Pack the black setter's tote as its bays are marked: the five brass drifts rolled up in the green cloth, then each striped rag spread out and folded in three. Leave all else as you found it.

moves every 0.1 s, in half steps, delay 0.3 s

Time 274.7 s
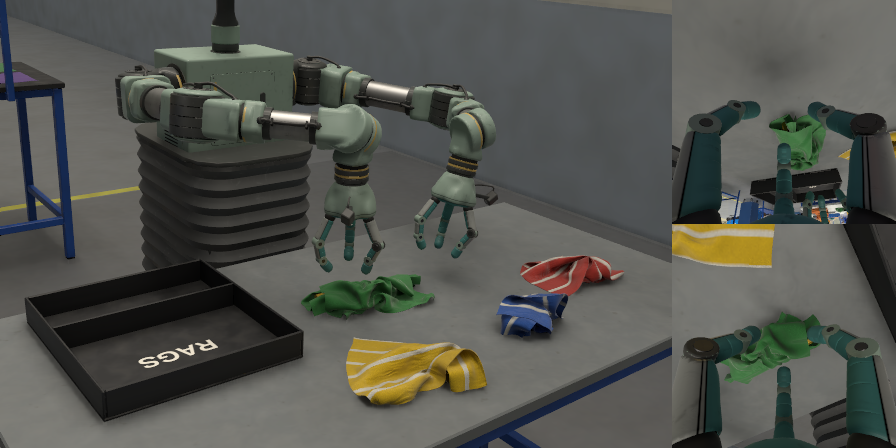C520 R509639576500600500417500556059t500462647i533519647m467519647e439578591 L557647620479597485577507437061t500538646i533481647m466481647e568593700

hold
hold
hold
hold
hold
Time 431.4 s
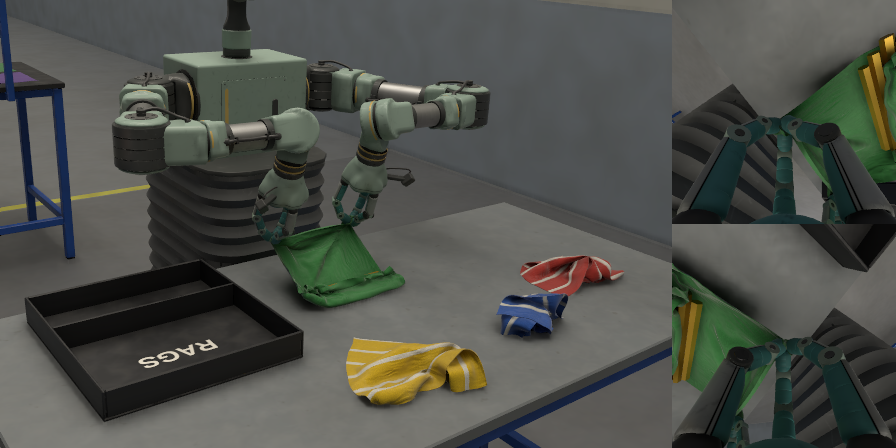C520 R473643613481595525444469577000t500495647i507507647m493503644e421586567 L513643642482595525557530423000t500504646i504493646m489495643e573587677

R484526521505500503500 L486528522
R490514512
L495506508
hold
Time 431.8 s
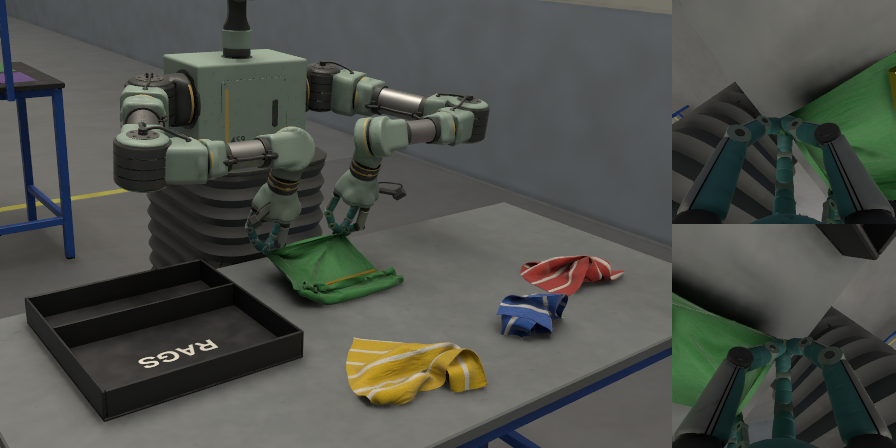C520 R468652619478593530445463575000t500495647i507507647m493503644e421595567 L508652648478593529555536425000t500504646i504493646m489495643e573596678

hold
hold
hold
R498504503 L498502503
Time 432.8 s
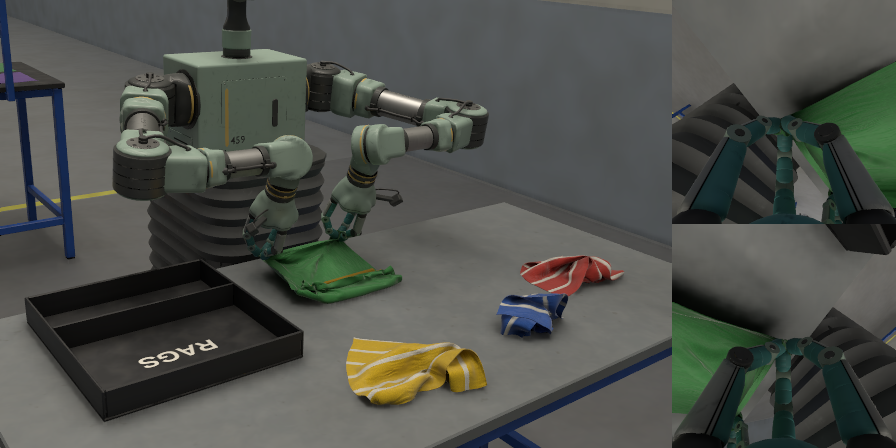C520 R467655621477593530445462575000t500495647i507507647m493503644e421596567 L507655650478593530555537425000t500504646i504493646m489495643e573598678

R497520505499502497500 L496520507
R497512505
hold
hold
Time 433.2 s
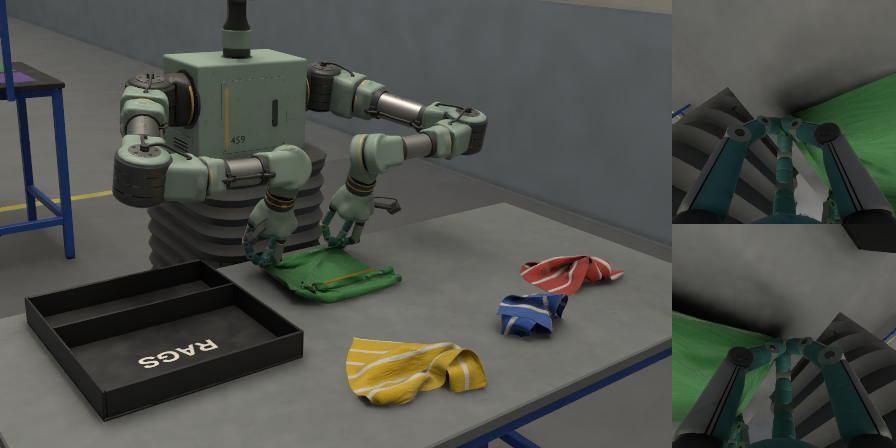C520 R467660621477593530445462575000t500495647i507507647m493503644e421600568 L507660651478593531555538426000t500504646i504493646m489495643e572601679

hold
hold
R496496502t500522485i471481476m523488482 L498496503t500479485i476519478m524512484
R495496504t500512492i483487487m514493491 L494496506t500490493i487512489m515507493
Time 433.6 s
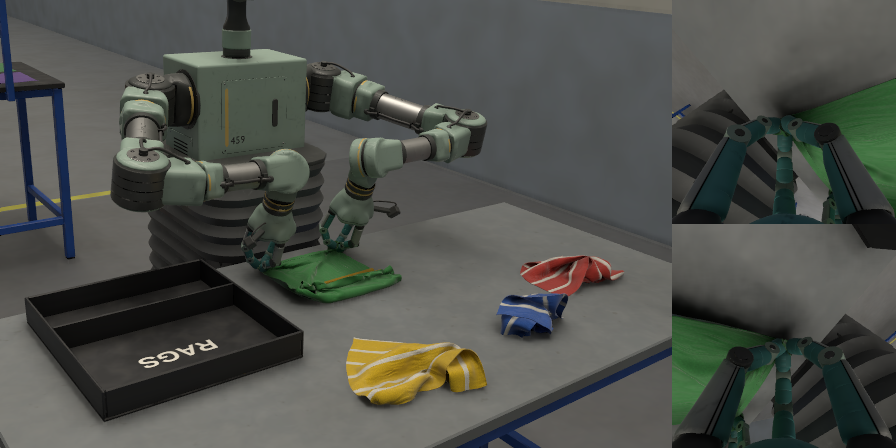C520 R467661622479593530445463575000t500495647i507507647m493503644e420601568 L507661651478593530555538426001t500504646i504493646m489495643e572602679

R493494507t500492499i503499498m496504501 L493494507t500509499i507501499m499498501
R493494510t500494500i503499500m496504503 L491494511t500509501i508500501m499498503
R491494513t500485500i511505500m488510503 L491494513t500517500i517495501m492492503
R491494513t500486501i512506501m488508503 L491496513t500513501i514494502m491492503
R490496515t500491500i508505500m492505500 L491496513t500507500i508496501m494496501
R490496515t500498500 L490496515i502498500
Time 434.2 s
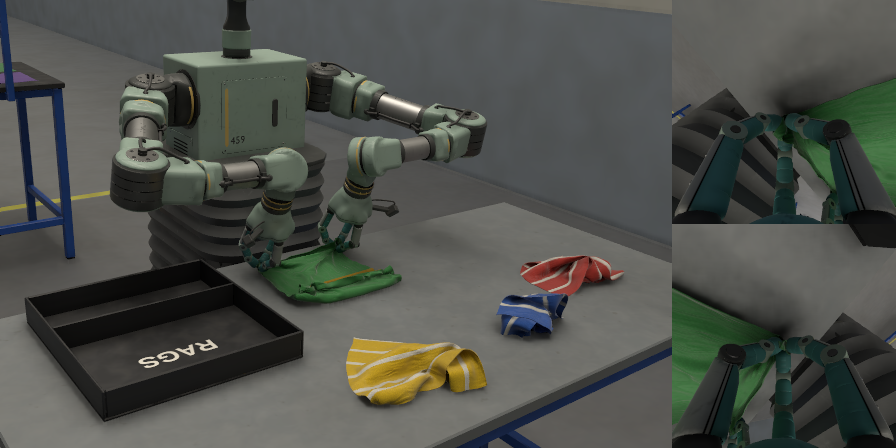C520 R466661623478593530446463575010t500487646i511506646m489506646e419601568 L505661652478593531555538425013t500515646i512493646m487493646e572602679

R487496516 L487496516i499500500
R487496516 L487496516
R487494516 L487494516
R490492515m500499500 L490492515
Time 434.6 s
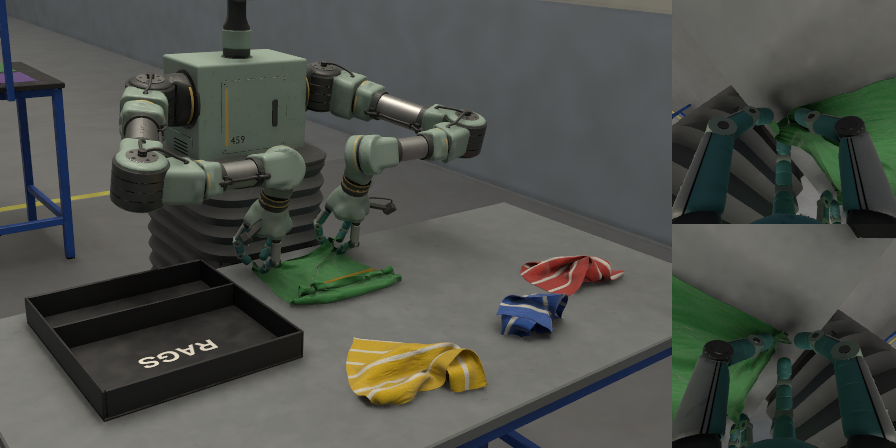C520 R464661625478593530445463575028t500478646i519511646m481511646e419602568 L504660654478593531555538425028t500522646i519489647m481489647e572602679

R492486512 L491486513
R493482510 L493482510
R496484507
hold
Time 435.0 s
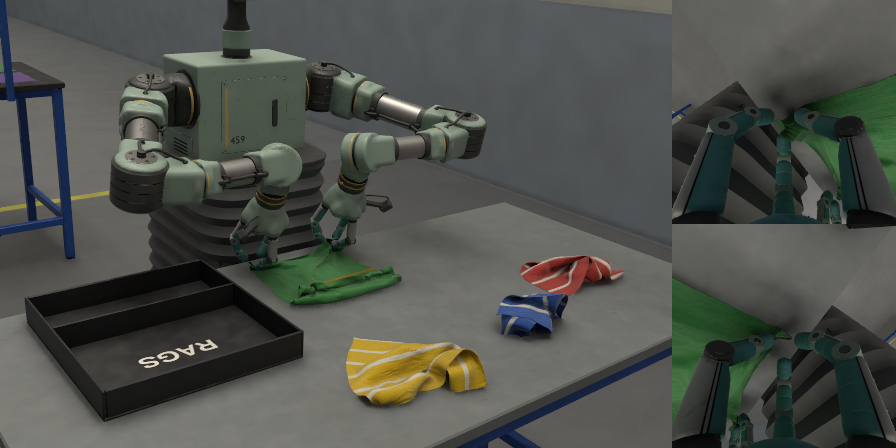C520 R463660627479593530446463575028t500478646i519511646m481511646e419602568 L502659656478593530555538426028t500522646i519489647m481489647e572603679

hold
hold
hold
hold
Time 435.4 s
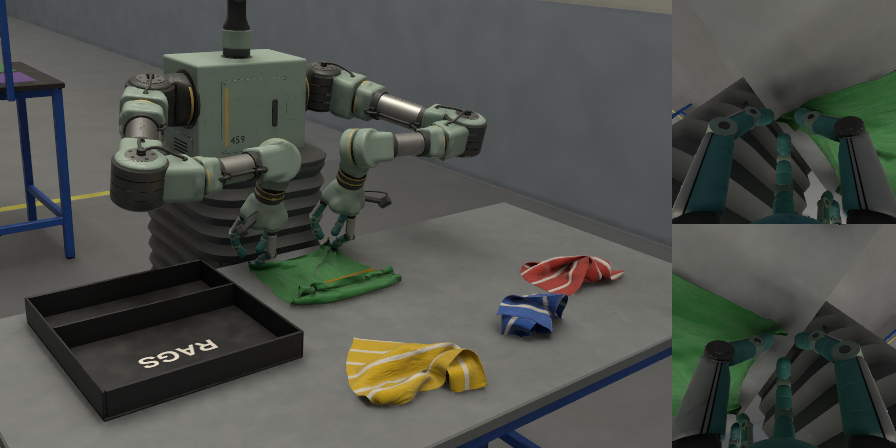C520 R462658628478593530445463575028t500478646i519511646m481510646e419601568 L502658657478593531555538426028t500522646i519489647m481489647e572602679

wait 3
R503492499498498499500t500499500m500501500 L499490497497500498500i501499500
R509484497495498497500t500497500i503501500m497502500 L499482490495500497500t500503500i503498500m497499500
R522468493490498493500 L501468479490500493500
R531456489485500490500t500496500i504502500m496502500 L504456469485502490500t500504500i503498500m496498500
R538450482480500487500t500497500 L508450458480502487500t500503500i503498500m497498500
R543450471477500485500t500496500i503502500m496502500 L516450450476500482500t500504500i504498500m497498500
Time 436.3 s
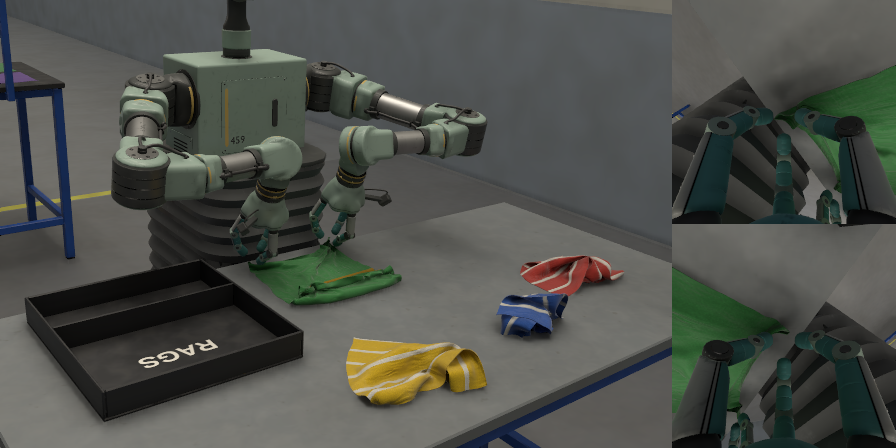C520 R463657627479593529445464575031t500477647i520512646m480512646e420600568 L502656656479593529555536425030t500523646i520488647m480489647e572601679

R548460455473500480500 L526460441473500480500m497498500
R553468441468500477500t500496500i503502500m497502500 L539468432468500477500t500504500i503498500m497498500
R554476432466500475500 L550478427466500475500
R554480428464500474500t500497500i503502500m498502500 L553480425464500474500t500503500i503498500m497498500
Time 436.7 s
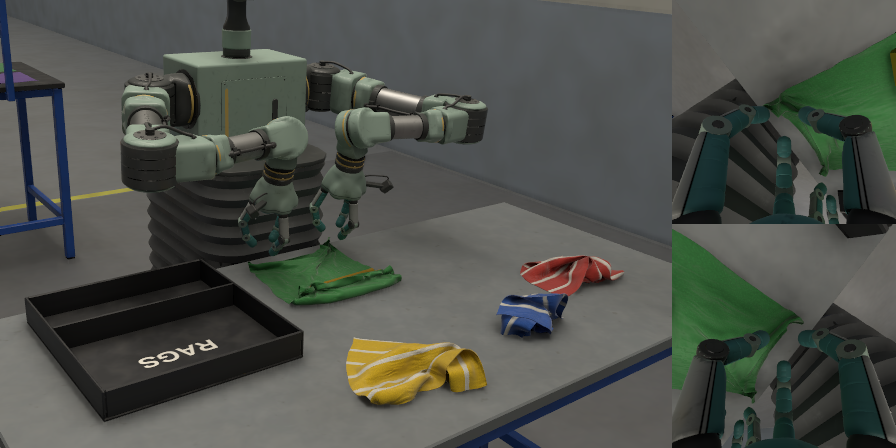C520 R471649622487598516442479579040t500472647i524514646m475514646e425591568 L505649647488598516558521421040t500528646i524486647m476486647e571592675

R555486426464500474500 L555486426464500474500i502499500
R555490426465500473500 L555492426464500474500
R556498424469500475500 L556498424466500475500
R555504423469500478500t500499500m499500500 L555506423469500478500
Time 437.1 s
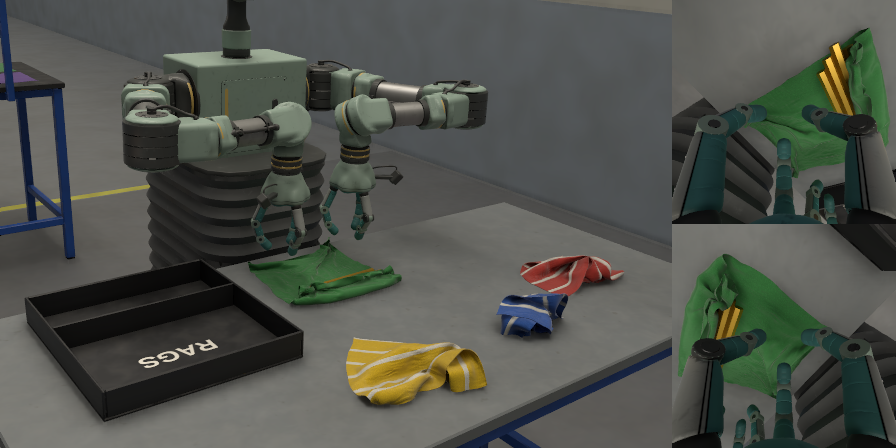C520 R479646611500600500441500581046t500469647i527515646m473516646e425585568 L513646636500600500559500419046t500532646i527484647m473485647e571586674

R553510425471500479500 L553510425471500479500
R550512430473498480500 L549514432473500480500
R540512445478498483500 L540512445478500483500
R527508463483500489500 L530508462484500487500
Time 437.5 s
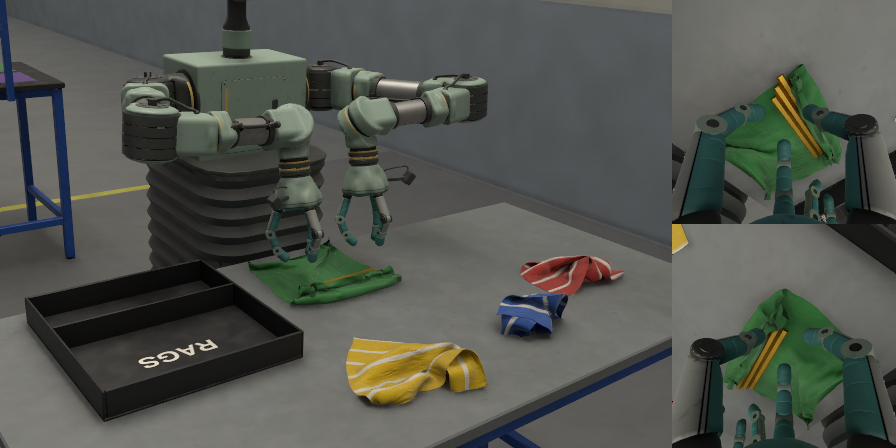C520 R489646598513598482442522579048t500468647i528516646m473516646e425581568 L522646623513597482557478421048t500532646i528484647m472484647e571582675

R515504481490500493500 L516502479
R507500493
hold
hold
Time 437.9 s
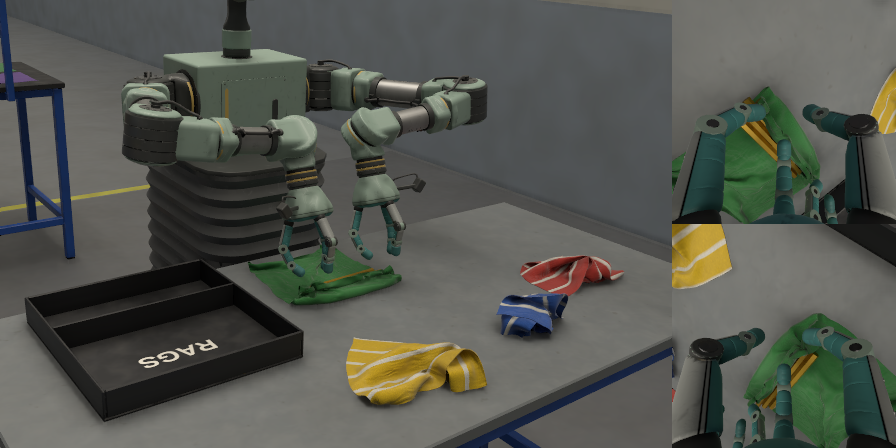C520 R496648589521593470444537575049t500467647i528516646m472516646e426582568 L529648613522593470555463425048t500532646i528484647m472484647e571583674

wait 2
R497500501 L496502499
R496504499 L494504498
R494506498 L492508495
R494508498 L492508495
R494508498 L490508493
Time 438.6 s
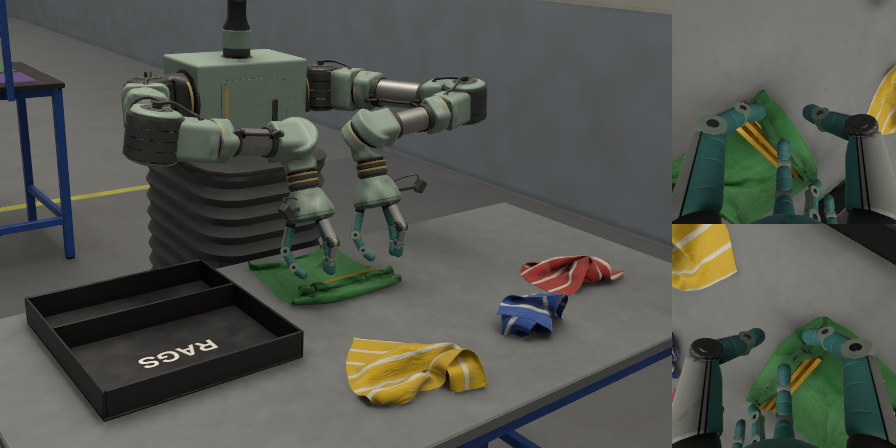C520 R496648588522593470445538574049t500467647i528516646m472516646e426582568 L529648613522593470555463425048t500532646i528484647m472484647e571583674

R494508498 L491508496
R496508499501502498500 L491508496
R496508499 L491508496
R496508499 L491510496
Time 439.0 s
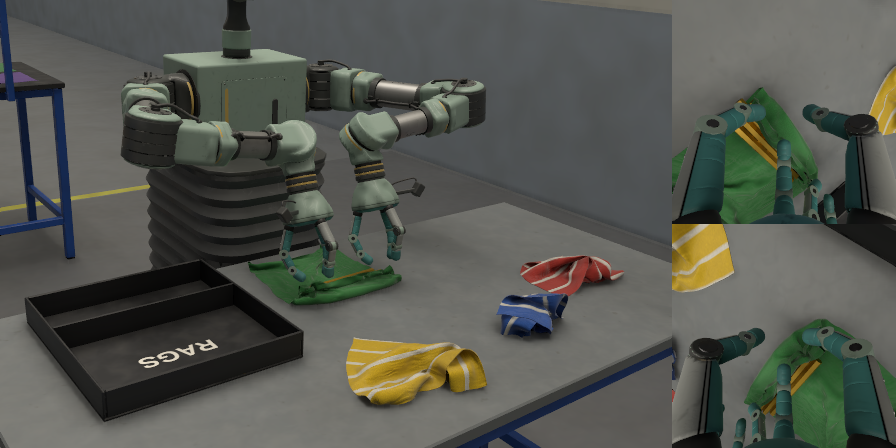C520 R496650588522593470445538574049t500467647i528516646m472516646e425583568 L528650612522593470555463425048t500532646i528484647m472484647e570584672

R496508499 L491510496
R496508499 L492510497
R494510501 L494510498
R496512502 L496512499
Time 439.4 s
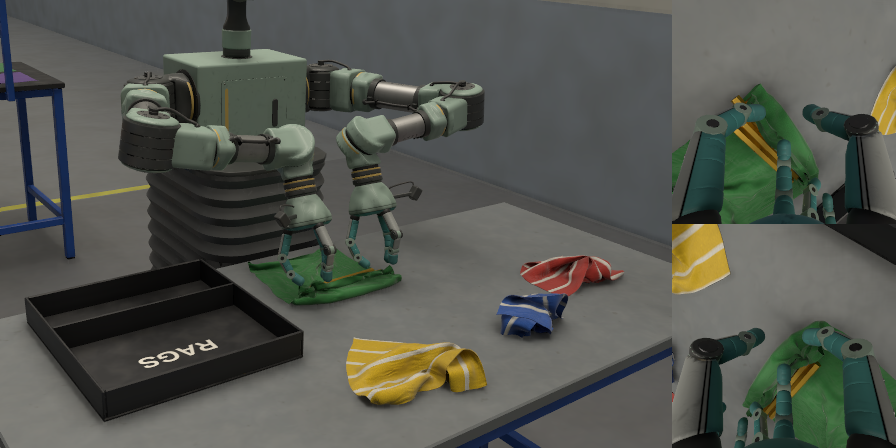C520 R495652587522593470445537575049t500467647i528516646m472516646e424585567 L527652611522593470555463425048t500532646i528484647m472484647e568586670

R496514502 L496512502
R498512503 L496512502
R498512503 L498512503
R498508503 L498510503
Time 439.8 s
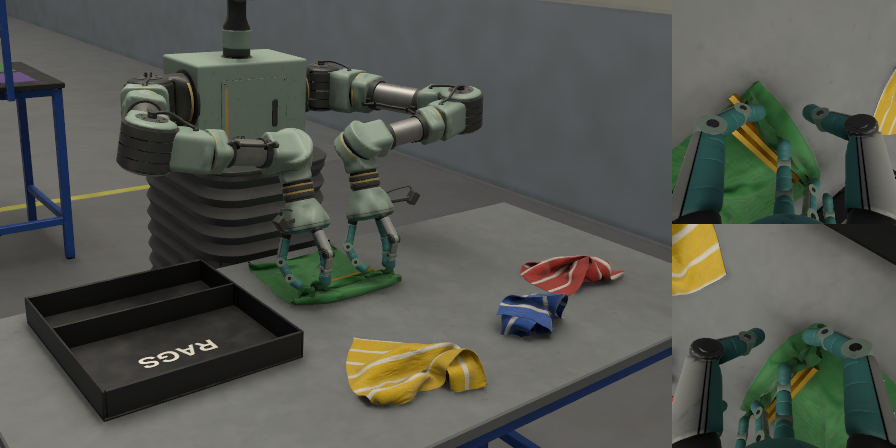C520 R494654587522593470445538575049t500467647i528516646m472516646e423587567 L526654610522593470554463425048t500532646i528484647m472484647e568588669

hold
L499500502
hold
hold
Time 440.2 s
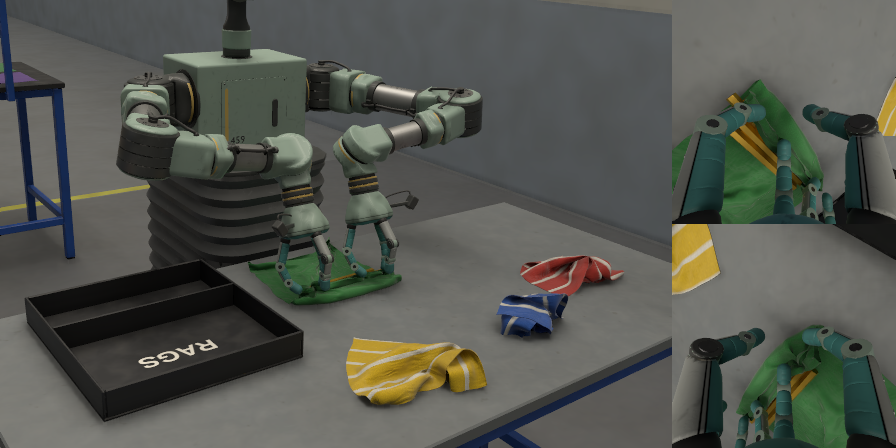C520 R494656587522593470445537575049t500467647i528516646m472516646e424588567 L526656610522593470555463425048t500532646i528484647m472484647e568589669

R499498502
L499498502498498499500
hold
R498498503 L498500503
R497498505 L497500505
R495500508 L495500508
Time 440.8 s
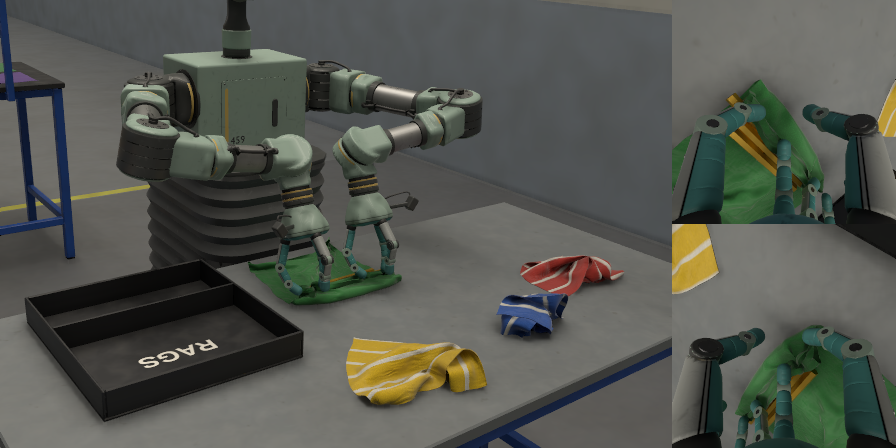C520 R494656587522593470445537575049t500467647i528516646m472516646e424588567 L526656610522593470555462425048t500532646i528484647m472484647e568589669

R493502510 L493500510
R491502513 L491502513
R490502515 L489502514
R489502517 L487504516
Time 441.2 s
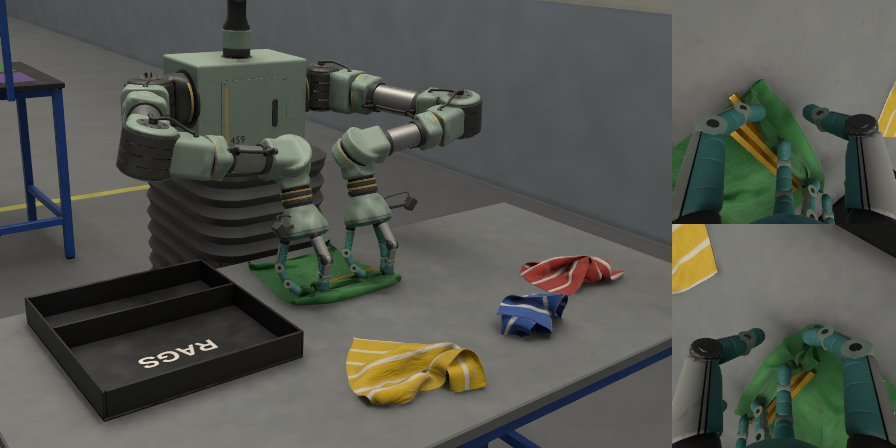C520 R494657588522593470445538575049t500467647i528516646m472516646e423588567 L525657611523593469555462426048t500532646i528484647m472484647e568589669

R488502518 L486502517
R486500517 L488502518i501499500
R486500517 L488500518
R485500519 L488500518
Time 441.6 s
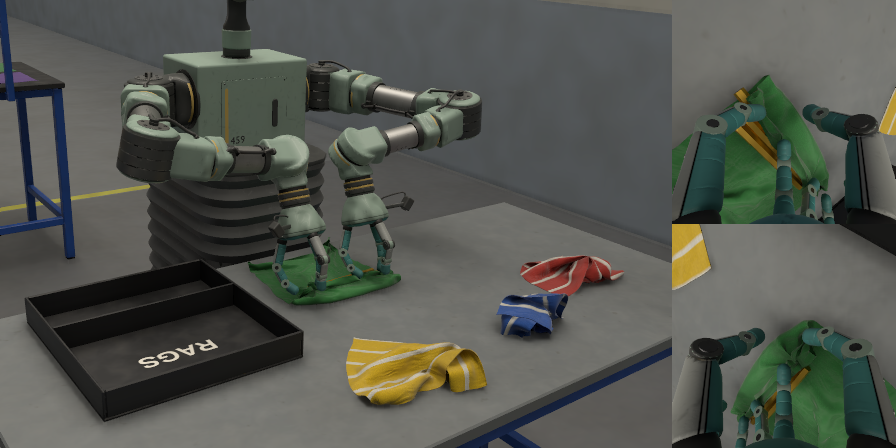C520 R492657590522593470445538575049t500467647i528516646m472516646e424589567 L524658613523592469555462426048t500532646i528484647m472484647e567590669

R485500519 L486500517
R487500520 L485500519
R488498518 L485500519
R488498518 L485500519
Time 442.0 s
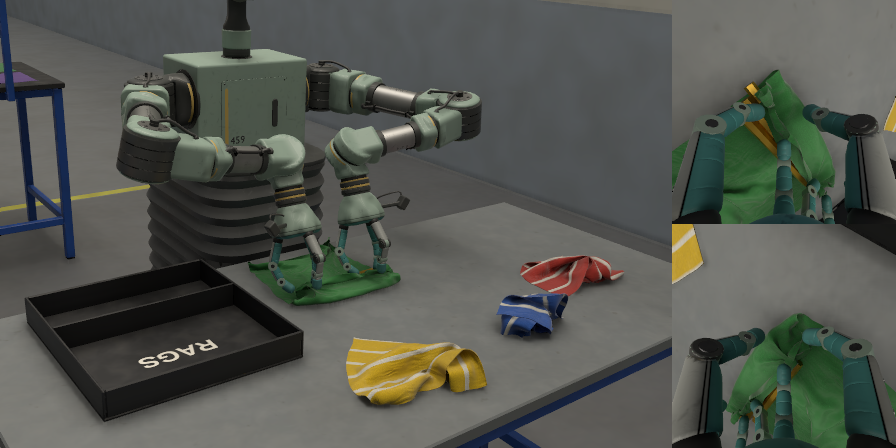C520 R490658593522593470445538575049t500467647i528516646m472516646e424589567 L522658615523592469555462426049t500532646i528484647m472484647e567590669

R486498517 L488500518
R486500517 L488500518
R487500516 L489502517
R490500515 L489502514
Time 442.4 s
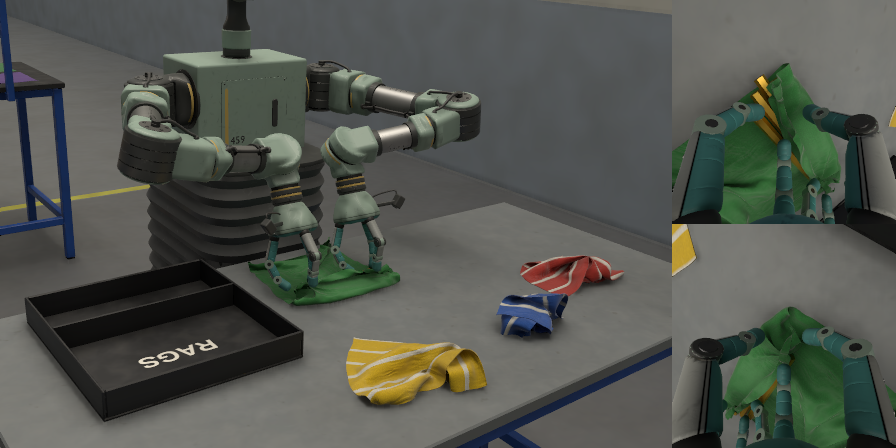C520 R488658595522593470445538575049t500467647i528516646m472516646e424589567 L520658618523592469555462426049t500532646i528483647m472484647e567590668

R492498512 Lm500498500
L495500508m499497500
Lm499496500
hold
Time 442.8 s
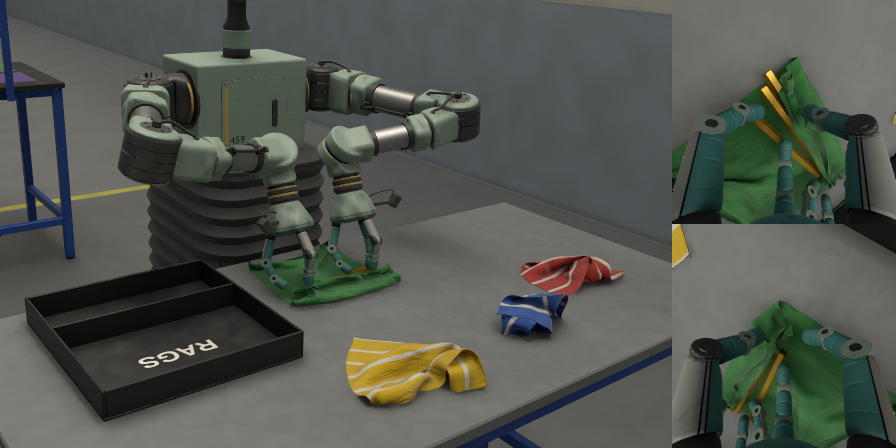C520 R486658598522593470445538575049t500467647i528516646m472516646e424590568 L518659620523592469555462426048t500532646i528483647m473486646e567591668

Lm499495501
hold
Lm498495501
hold
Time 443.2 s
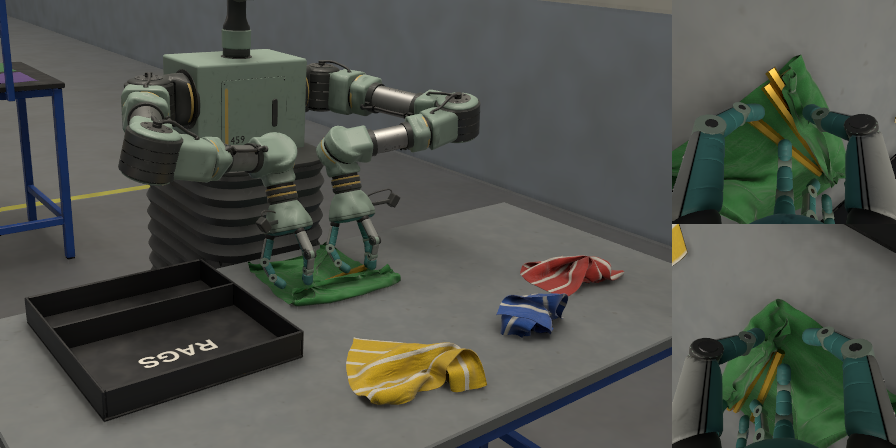C520 R486658598522593470445537575049t500467647i528516646m472516646e425590568 L518659621522592469555462426048t500532646i528483647m472485646e567591668

L500500500502500501500
L501500498
L502498497m498495502
L503498495m498495502
L506498494
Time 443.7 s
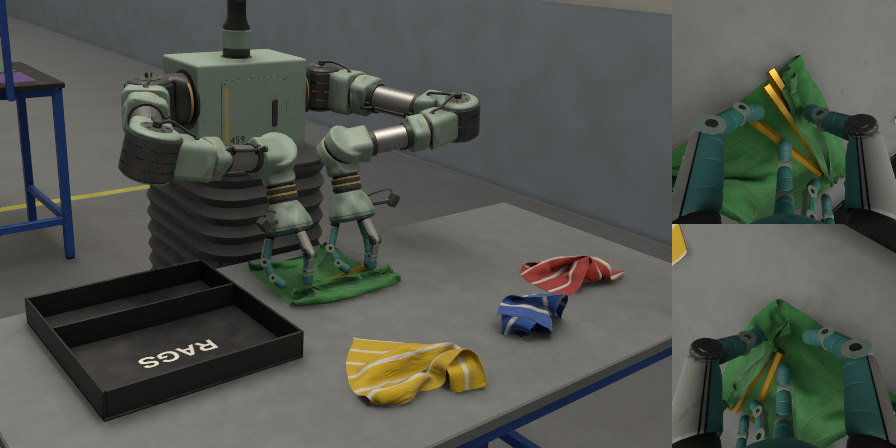C520 R486658598522593470445537575049t500467647i528516646m472516646e425590568 L518659621522593469555462426049t500532646i528483647m472485646e567591668

L507498493
L507496493
L505496492
L505496492
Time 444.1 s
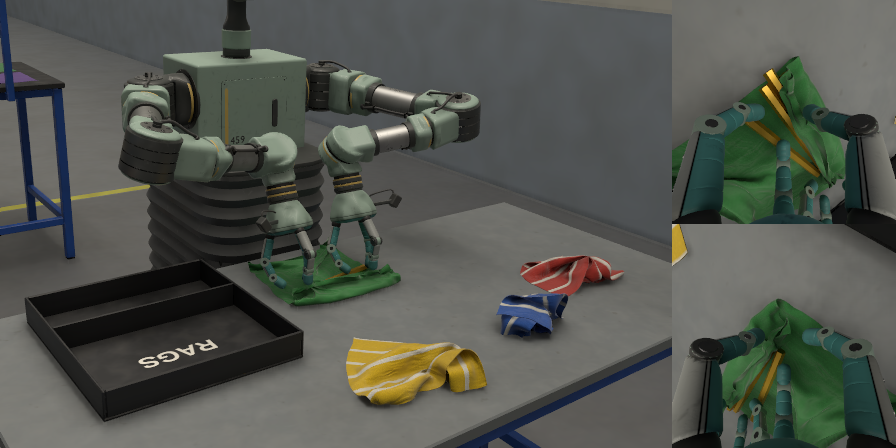C520 R486658598522593470445538575049t500467647i528516646m472516646e425590568 L518659620522593470556463426049t500532646i528483647m472483647e567591668

L505496492m500502499
L504498493m501503499
Lm501503499
L501500498
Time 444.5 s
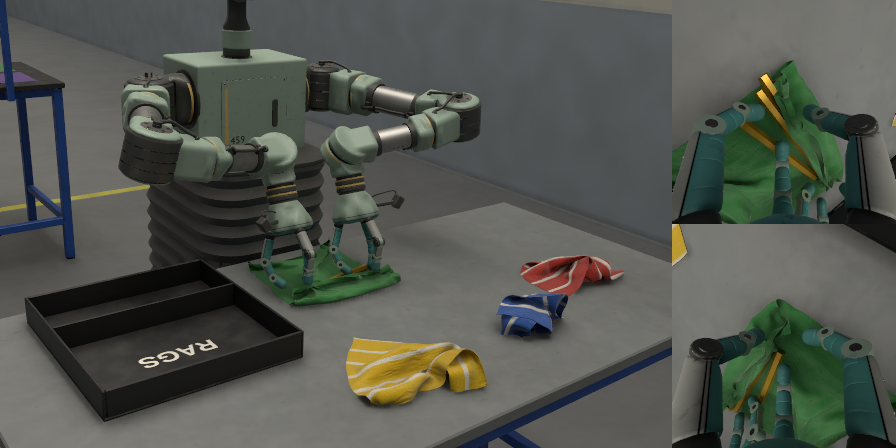C520 R486658598522593470445537575049t500467647i528516646m472516646e425590568 L520659618522593470555463425051t500532646i528483647m471480648e567591668

hold
hold
hold
R499496502 L501492503500498500500t500499500i499501500m501501500
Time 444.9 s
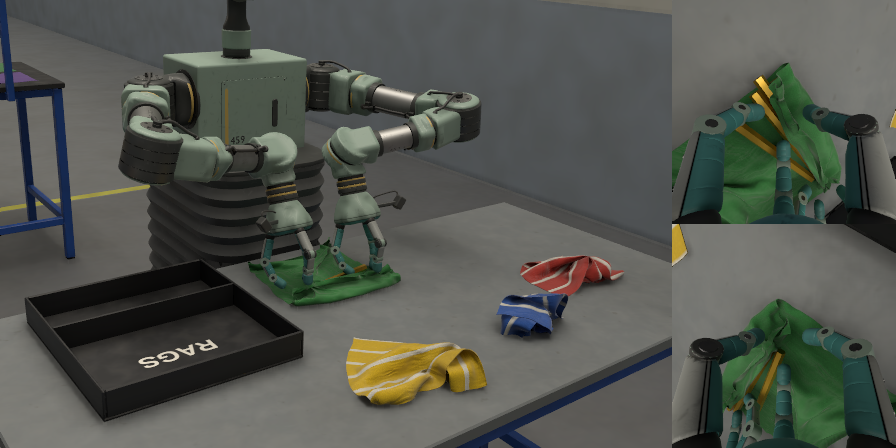C520 R486658598522593470445537575049t500467647i528516646m472516646e424590568 L520659617522593470555463425050t500532646i528483647m471483647e567591668

R499492502 L502486504501494503500t500495499i493504498m506504498
R502488501 L507474504500486507500t500488496i485509494m515509494
R502482501499500502500 L508464505502480511500t500485495i481511492m519511492
R503480499 L513460509503474514500t500501501i502499501m498499501
R502480497 L515464510503470514500t500499501i499501501m501501501
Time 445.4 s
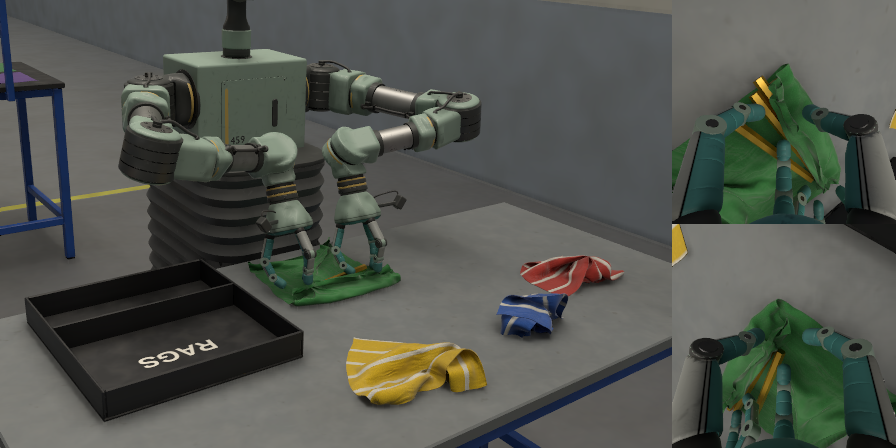C520 R486658598522593470445537575049t500467647i528516646m472516646e424589568 L520658617522593470556463426046t500531646i527484646m473484646e567591669

R502484497 L517474511503464514500t500505503i508496505m493496505
R501488496 L515482510502460516500t500499500i498501500m502501500
R499490497 L515488510504456517500t500501502i502499503m498499503
R499492497 L515494510504454517500t500497499i496502499m504502499
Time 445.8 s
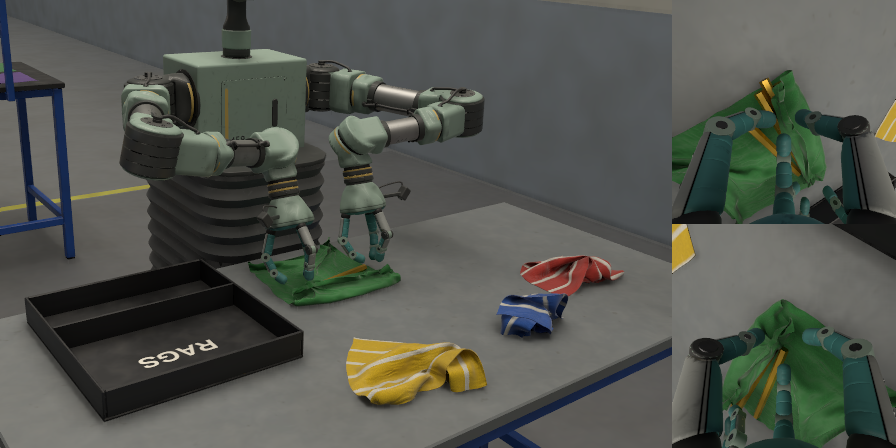C520 R487655598522593470445537575049t500467647i528516646m472516646e425587568 L522653618519595474568468434028t500524645i518490644m482489644e569589671

R501492498 L517496511504454517500t500489496i487507494m513508494
R501494498 L517498511504454517500t500497501i498501501m502501501
R501494498 L517496511502454516500t500500502
R501494498 L517498511502454516500t500501501i500500501m500500501
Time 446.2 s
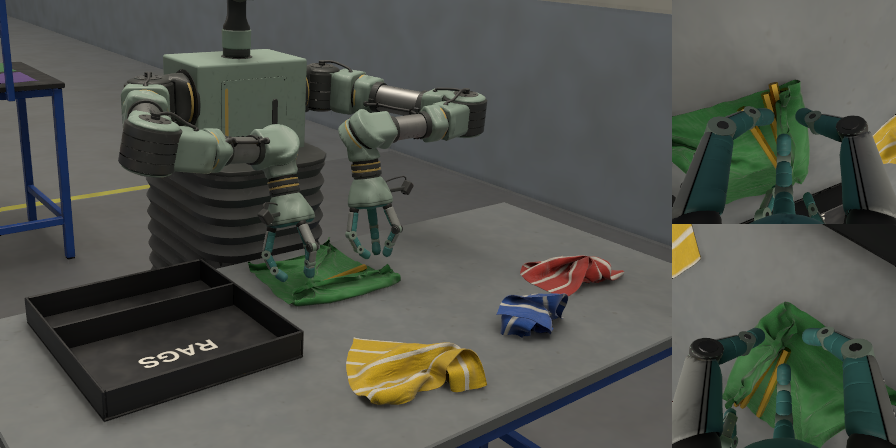C520 R487654597522593470445537575049t500467647i528516646m472516646e424586567 L525651620515597481586477454025t500522645i517490645m483490645e571591675

R501492496 L518496512502454516500t500489495i487508493m513508493
L518498512504454517500t500499500i499500500m501500500
R501492496 L518498512504454517500t500496499i496502498m504503498
L518498512504454517500t500504503i505497504m495497504
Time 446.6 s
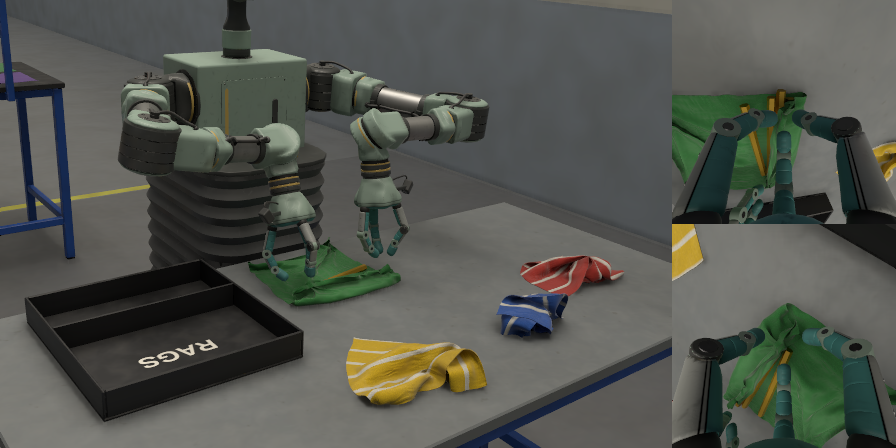C520 R487653596522593470445537575049t500467647i528516646m472516646e424586567 L528651622511598485596485475019t500519646i515492646m485491646e573594678

R502492497 L517498511504454517500t500500502m498499503
L517496511504454517500t500499502i501499503m499499503
R499494497 L517498511505454515500t500497501
R499494497 L517498511503454514500t500496499i495503498m505503498
